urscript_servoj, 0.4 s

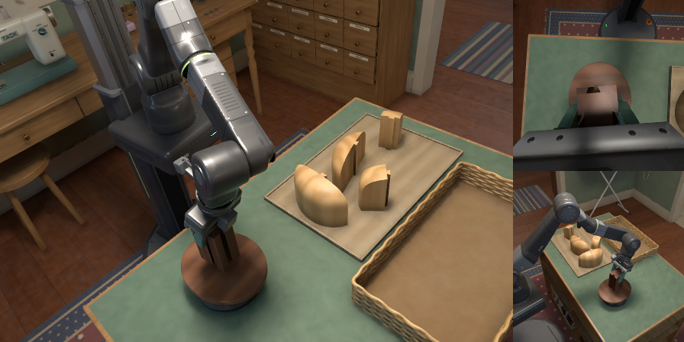R joints 22 52 66 -8 82 159, 523 -291 182, -35 0 -94, -2 100 0, 52. Torso joints 504. Base. Camera 1012 -601 840, -53 51 -67, 77 62 -14
servoj([0.3867, 0.9022, 1.1438, -0.1363, 1.4262, 2.7759])
rq_move(135)
set_torso([0.504])
set_base([0.000, 0.000, 0.0000])

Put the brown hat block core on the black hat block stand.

servoj([0.3871, 0.9081, 1.1481, -0.1368, 1.4149, 2.7768])
rq_move(159)
set_base([0.000, 0.000, -0.0001])
